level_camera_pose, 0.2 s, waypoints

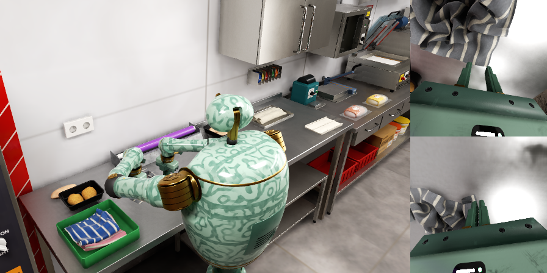R -173 1055 1458, -6 100 6, 86 8 -51, 4. L -307 1052 1332, 1 100 1, 85 -1 -53, 31. Base. Camera 1105, 1 48 88, 100 -3 0
R457764614494600506586508449004 L423763583501600501585499447031 B500500500

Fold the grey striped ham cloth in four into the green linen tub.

R457767615494600506585508449007 L424766583501600501585500447031
